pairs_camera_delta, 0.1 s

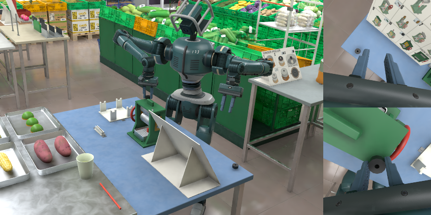R -80 -66 2109, -3 92 40, -97 -12 19, 30. L 315 10 1746, -23 97 1, -87 -22 45, 31. Base. Camera 1861, 3 -92 -40

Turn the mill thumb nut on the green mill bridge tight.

R: position x=+1 y=+1 z=-2 rotation rx=-0.9 ry=+26.6 rz=+11.6 grip=-10 | L: position x=+0 y=+0 z=-1 rotation rx=+0.0 ry=+0.0 rz=+0.1 | base forward=+0 left=+0 turn_left=+0.0
